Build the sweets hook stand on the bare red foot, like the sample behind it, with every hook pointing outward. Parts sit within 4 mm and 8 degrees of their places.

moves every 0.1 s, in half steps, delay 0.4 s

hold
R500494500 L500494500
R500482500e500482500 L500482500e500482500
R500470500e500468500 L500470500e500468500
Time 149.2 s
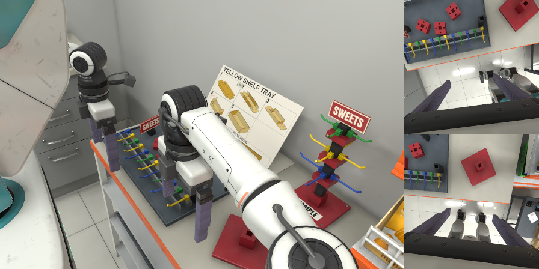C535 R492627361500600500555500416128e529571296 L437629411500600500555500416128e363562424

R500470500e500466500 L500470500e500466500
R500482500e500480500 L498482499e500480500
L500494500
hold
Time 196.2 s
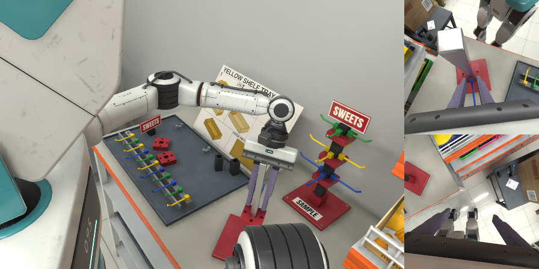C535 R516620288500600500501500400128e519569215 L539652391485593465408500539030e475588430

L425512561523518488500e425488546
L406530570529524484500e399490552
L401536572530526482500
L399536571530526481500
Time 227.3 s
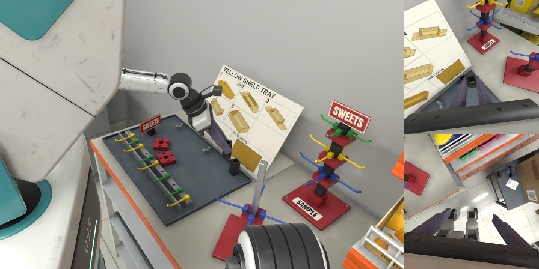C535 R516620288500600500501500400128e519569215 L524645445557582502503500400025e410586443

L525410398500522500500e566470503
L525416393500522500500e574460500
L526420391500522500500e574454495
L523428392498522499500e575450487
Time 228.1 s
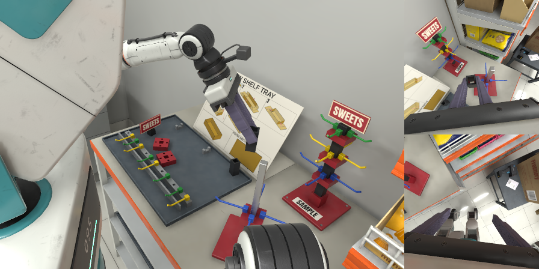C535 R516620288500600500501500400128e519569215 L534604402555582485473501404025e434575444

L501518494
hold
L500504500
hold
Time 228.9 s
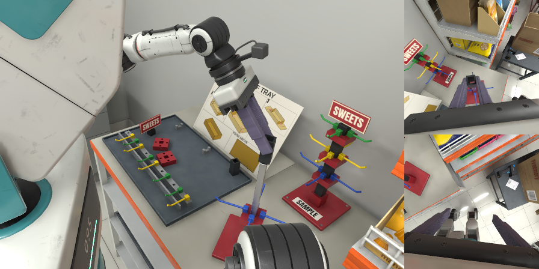C535 R516620288500600500501500400128e519569215 L538598385553582478462500408025e446569442

L497506501
L497510501
L499512502
L500512500
L500512500
L500510500
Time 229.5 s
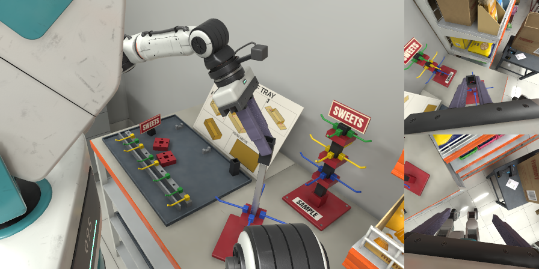C535 R516620288500600500501500400128e519569215 L538599385553582478462500408025e445569442

L500508500500502500500
hold
hold
hold
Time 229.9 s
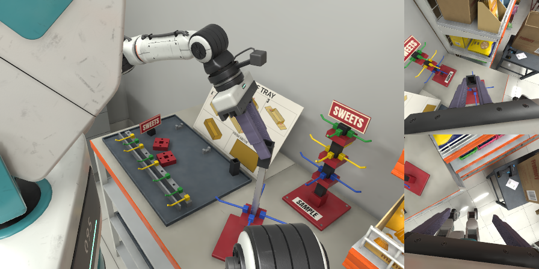C535 R516620288500600500501500400128e519569215 L538602385553582478462500407025e445570442

L500518500
L500538500
L500560500
L500576500
L500588500
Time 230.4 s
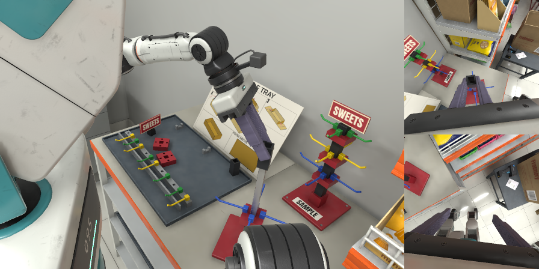C535 R516620288500600500501500400128e519569215 L538603385553582478461500408025e444571443

L500588500
L500588500e489516504
L500586500
L500576500
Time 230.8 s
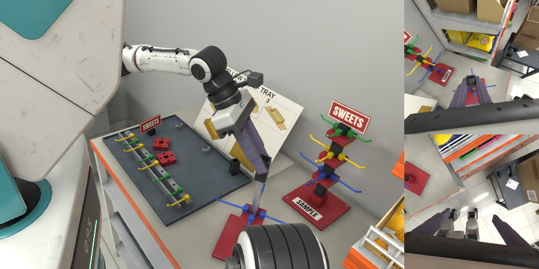C535 R516620288500600500501500400128e519569215 L538615385553582478461500408025e443575443

L500566500
L500546500
L499528502500498500521
L499512502
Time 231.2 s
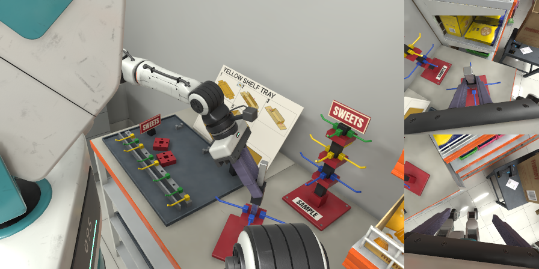C535 R516620288500600500501500400128e519569215 L538634385553582477461500408025e441579444

hold
L500504500
hold
hold
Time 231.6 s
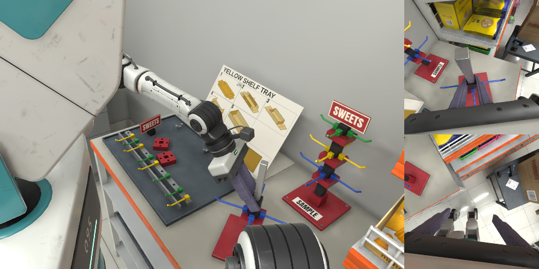C535 R516620288500600500501500400128e519569215 L538645385553582478462500408025e442582444

hold
hold
L489484504
L475468513501500498532
L451464537500492500500
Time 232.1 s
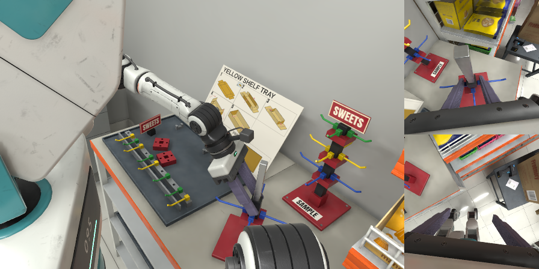C535 R516620288500600500501500400128e519569215 L538645385553582478462500407046e442582444

L433472562500484500500
L424494584500476500500
L421520596500470500500
L423536602499466502500e375526471
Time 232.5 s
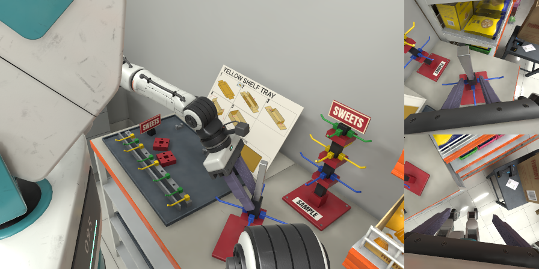C535 R516620288500600500501500400128e519569215 L534641387554582478463500407046e438582445

L423544602501466503500
L425548600502466501500
L425550602502466501500
L425548602499466502500e421506452
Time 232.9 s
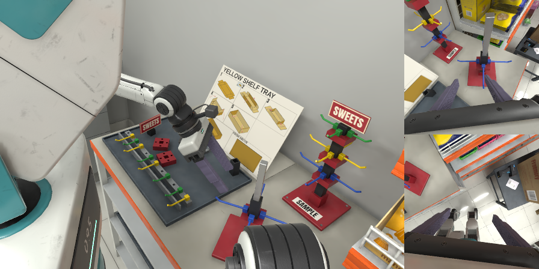C535 R516620288500600500501500400128e519569215 L517642406557581489482500402078e413585443

L425546602499466502500e431510452
L425548602500464500500e443504455
L425548602502464501500e453498462
L424544604502468501500e466500468
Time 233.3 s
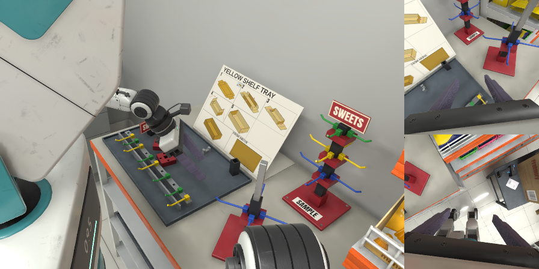C535 R516620288500600500501500400128e519569215 L501652428558582504507500400078e390588434

L426542605502472501500e474506474
L434538600500478500500e487504485
L445532590499488502500e497502497
L466530562e503502503
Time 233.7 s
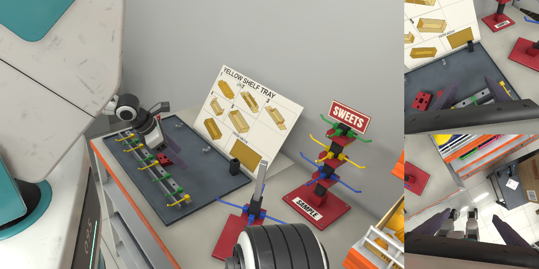C535 R516620288500600500501500400128e519569215 L484662451554582519533500406078e377589424

L485532530502498501500e508504508
L495522511e508500508
L499508502e505500504
hold
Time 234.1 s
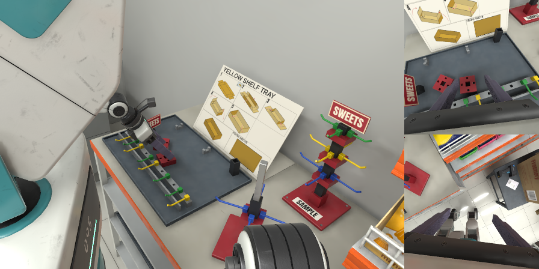C535 R516620288500600500501500400128e519569215 L470670471551582525545500411078e373590420

L501502498
hold
L500500500
hold
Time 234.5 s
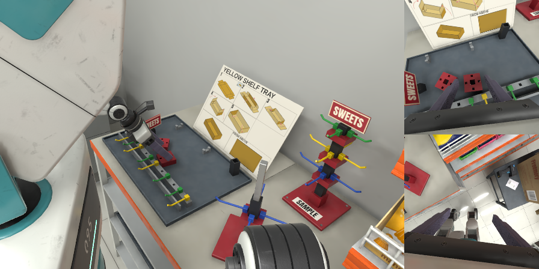C535 R516620288500600500501500400128e519569215 L469674473551582526545500411078e374590422

hold
L502516501
L502532501
L502538501
L502536501500500500460
L500524500500500500460
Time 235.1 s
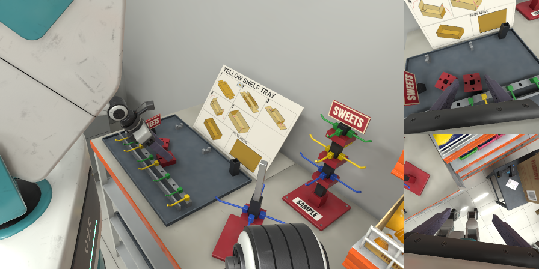C535 R516620288500600500501500400128e519569215 L469674473551582526545500411078e374590422

L500510500500500500460
Le497506497
L500500500500500500460
L500500500500500500460
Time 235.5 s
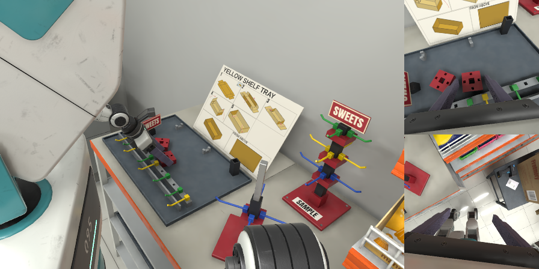C535 R516620288500600500501500400128e519569215 L470681473551582526545500411078e377592424

L500500500500500500490
L500500500500500500490
L500500500500500500490
hold
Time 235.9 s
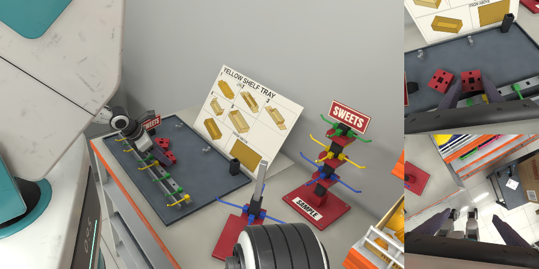C535 R516620288500600500501500400128e519569215 L470683474551582526545500411058e377593424

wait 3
L502482496500502500500
L506460492
L520436474500508500500
L535420454500514500500e491488492
L550414437500518500500e495492496
L558412427500520500500e501492503
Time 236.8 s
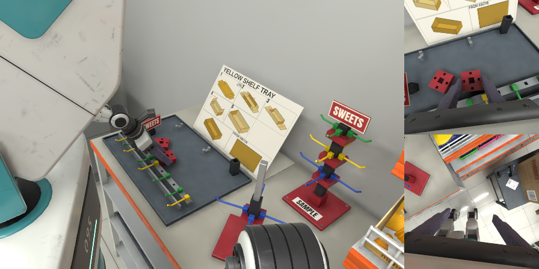C535 R516620288500600500501500400128e519569215 L470680473551582526545500411058e377592424

L560412424498522499500
L560412424498522499500
L561414422500522500500
L561414422501522498500e533500530
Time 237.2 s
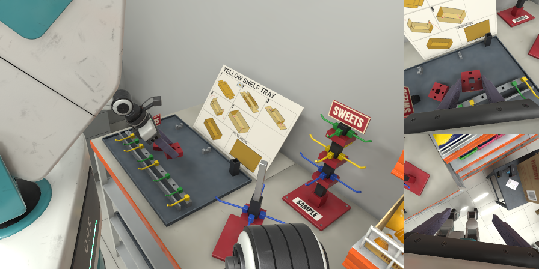C535 R516620288500600500501500400128e519569215 L479663462553582521535501406058e375589422

L561416420499524497500e544504535
L562418418498524499500e562504543
L565420417500524500500e575496548
L566428413500524500500
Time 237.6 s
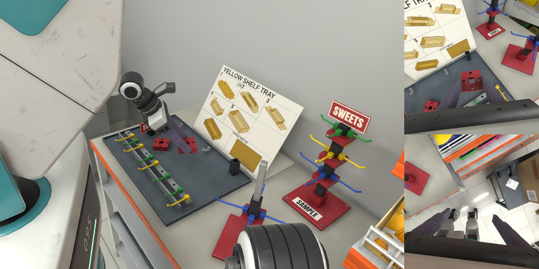C535 R516620288500600500501500400128e519569215 L492643445556582512519501402058e379586426

L567430412498524499500
L570432411498526499500
L571436409499526497500
L570440406501526498500
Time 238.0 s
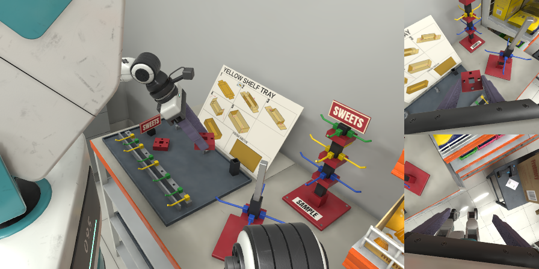C535 R516620288500600500501500400128e519569215 L505626427557582501502501400058e392586435

L570442406500526500500
L568446410498526499500e617472497
L559460421499522497500e594472489
L545476437499518497500e569476487
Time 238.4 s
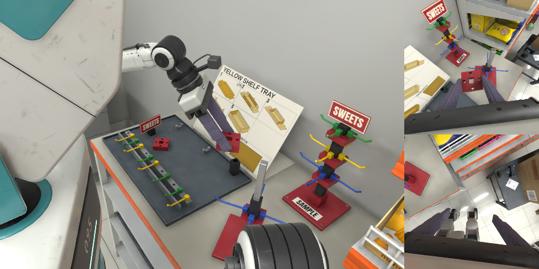C535 R516620288500600500501500400128e519569215 L521611408556582490482500402058e415583444

L528500462499512497500e539494491
L514518484e512504497
L504518495
L500508500500500500500
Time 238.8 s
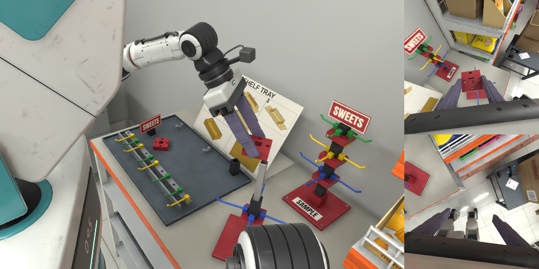C535 R516620288500600500501500400128e519569215 L534601389553582480465500406058e441577444

hold
L500502500
hold
hold
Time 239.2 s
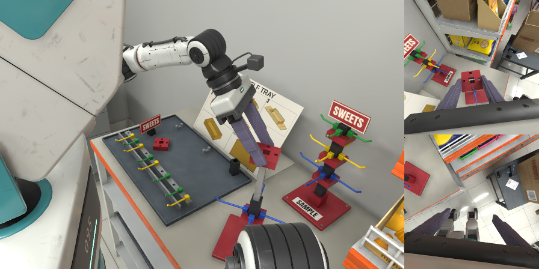C535 R516620288500600500501500400128e519569215 L537604386553582478462500408058e446576443

hold
L500502500
L500506500
L500510500
L500510500
L500510500
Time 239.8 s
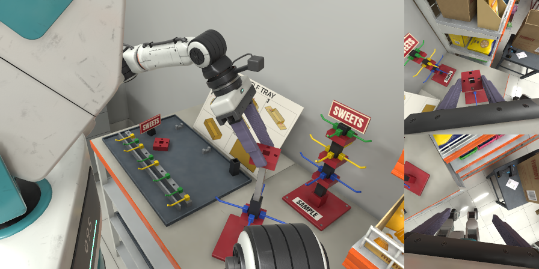C535 R516620288500600500501500400128e519569215 L537604385553582478462500408058e446577443

L500512500
L500512500
L499508502
L497504501
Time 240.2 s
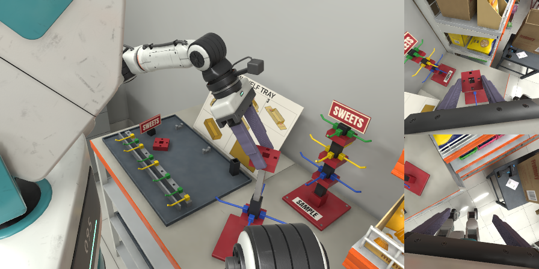C535 R516620288500600500501500400128e519569215 L537606385553582478462500408058e445577443

hold
hold
hold
L500520500
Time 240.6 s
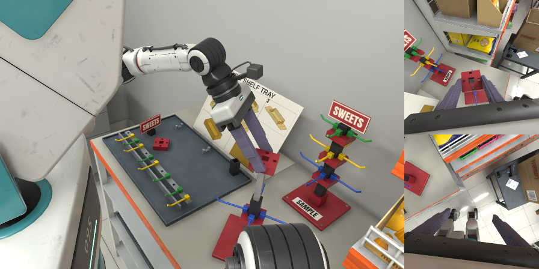C535 R516620288500600500501500400128e519569215 L537608386553582478462500408058e445578443

L500544500
L502570501
L502588501
L500590500
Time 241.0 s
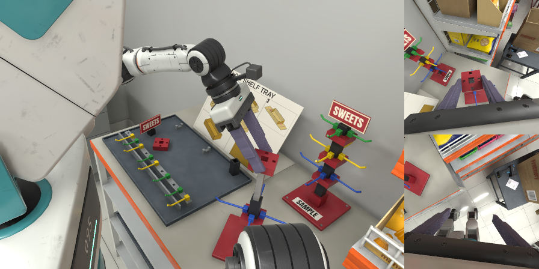C535 R516620288500600500501500400128e519569215 L537609385553582478462500408058e445578443

L498578499
L500556500
L500534500500500500520
L500514500
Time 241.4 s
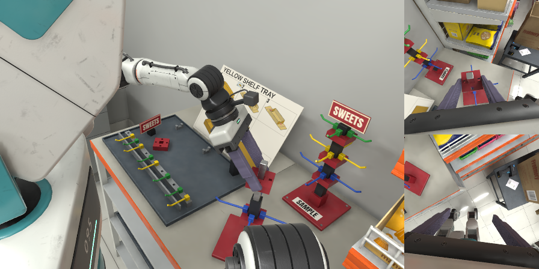C535 R516620288500600500501500400128e519569215 L537625386553582478462500408058e442582444

L500504500
hold
hold
hold
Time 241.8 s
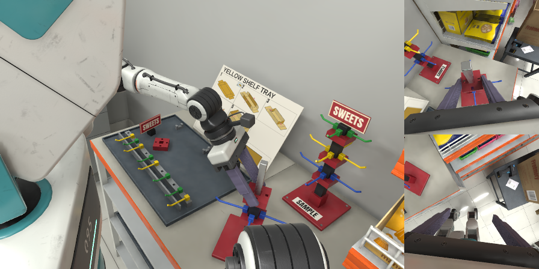C535 R516620288500600500501500400128e519569215 L537636385553582478461500408058e440585444

hold
hold
L489484504
L474470515500500500460
